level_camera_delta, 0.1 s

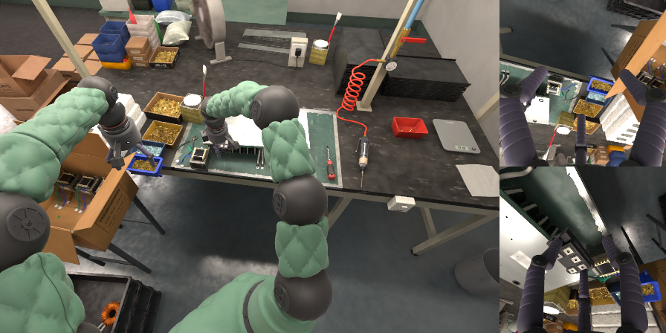R -119 785 645, 2 99 12, -15 12 -98, 64. L -339 592 441, 0 100 0, -80 0 -60, 102. Camera 1715, 0 82 58, 100 0 0

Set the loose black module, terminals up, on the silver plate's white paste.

R511477553500496500485 L500500500500500500500
